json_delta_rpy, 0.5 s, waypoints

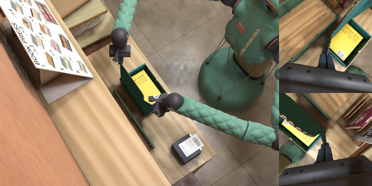R 871 -221 197, 13 12 -98, 84 -54 4, 2. L 865 87 176, 30 -39 -87, -83 -55 -4, 2. Base. Camera 1188 518 1776, -18 -31 -93, -84 54 -2

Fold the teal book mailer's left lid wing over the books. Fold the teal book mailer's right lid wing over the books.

{"right": {"position": {"x": -13.9, "y": 11.1, "z": -0.1}, "rotation": {"roll": 1.1, "pitch": -0.5, "yaw": -19.9}, "grip": 0.00}, "left": {"position": {"x": -14.8, "y": -12.6, "z": -1.2}, "rotation": {"roll": -1.3, "pitch": -0.5, "yaw": 19.8}, "grip": 0.00}}
